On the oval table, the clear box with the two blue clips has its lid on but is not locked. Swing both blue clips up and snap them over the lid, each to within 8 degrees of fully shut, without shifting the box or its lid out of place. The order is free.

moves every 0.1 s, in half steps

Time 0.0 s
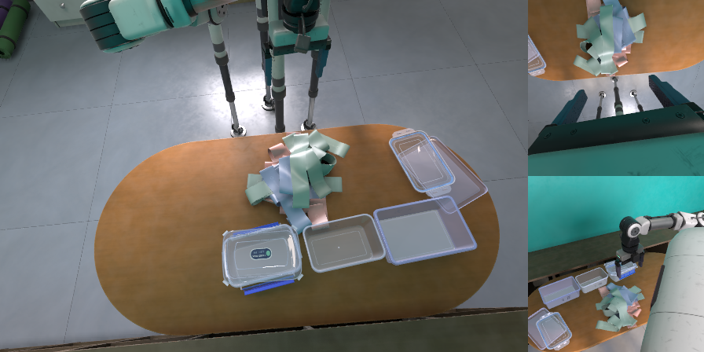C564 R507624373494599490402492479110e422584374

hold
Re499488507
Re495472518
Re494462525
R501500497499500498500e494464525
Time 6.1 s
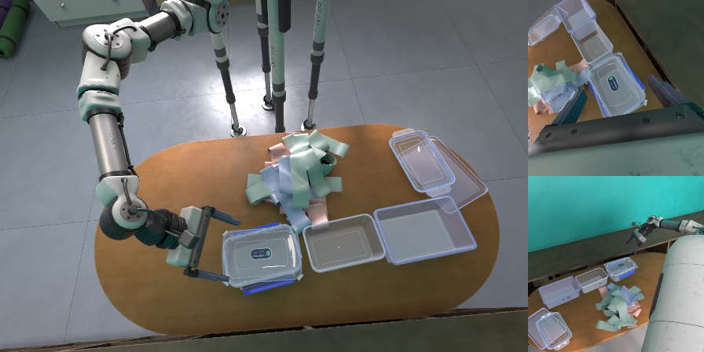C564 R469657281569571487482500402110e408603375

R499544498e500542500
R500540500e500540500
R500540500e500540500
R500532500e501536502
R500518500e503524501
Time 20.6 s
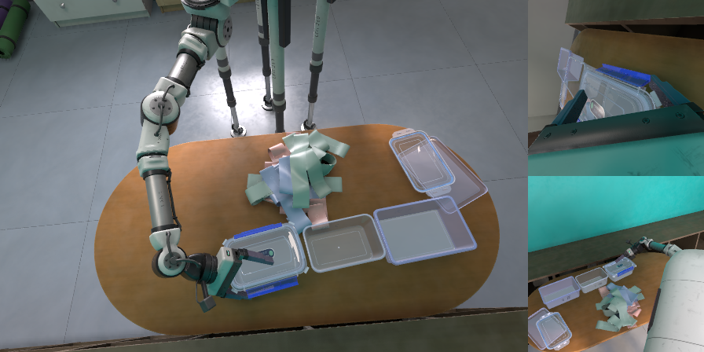C564 R482688269583555488451560437110e423640364

R500488496471484493500
R503486497471482493500
R503490501474480501500
R504496505476480511500
R501496506480482520500
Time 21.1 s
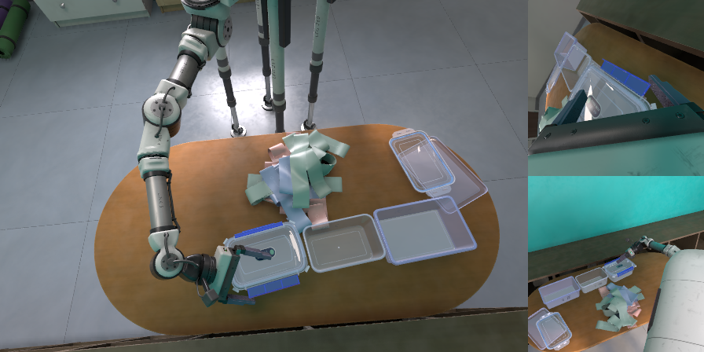C564 R483686269583554489463541417110e424642364

R497494508487482524500
R498498510492484521500
R498504510495486518500
R501514506491488513500
R505524502487488506500
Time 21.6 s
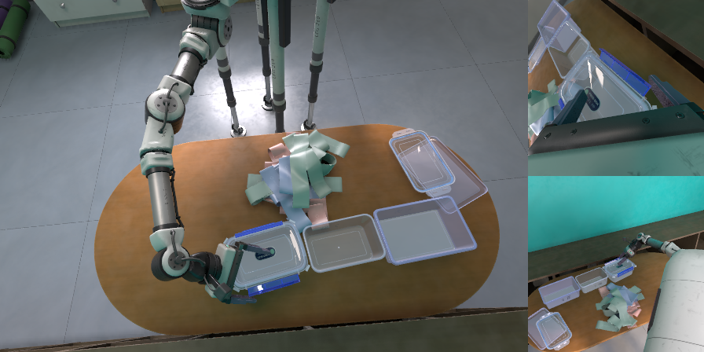C564 R483687271575566494469527409110e427637363

R504528500487488501500
R504532498490490502500
R504536498491492504500
R503540497494496505460
R503540497493496508460
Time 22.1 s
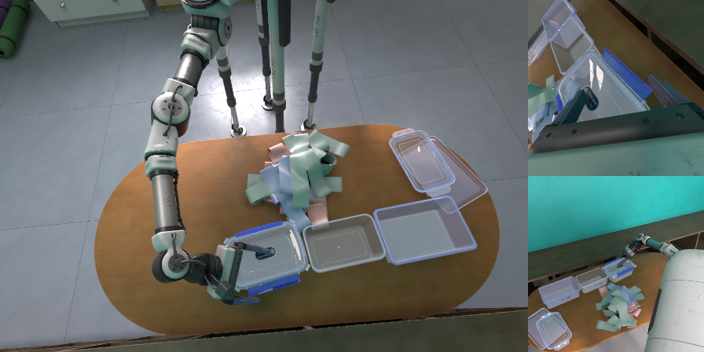C564 R483687271577563496475525406110e430640362

R503538497491496509460
R503536497486494508500
R503536497484494509500
R505540496487494510470
R506542495487494510500
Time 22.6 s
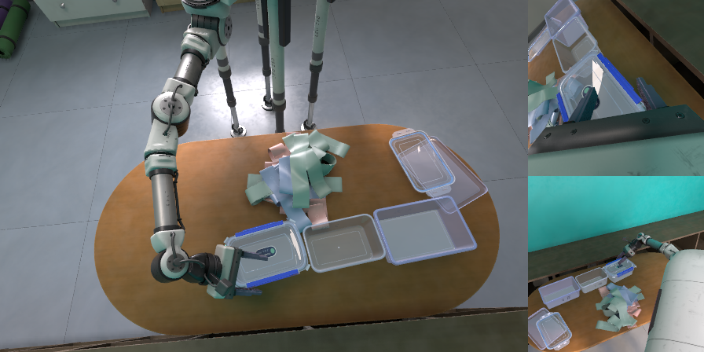C564 R483685271577563497479521404070e430640362

hold
R506546493489498509529
R504542494
R504538494492500510540
R502528495493500510539
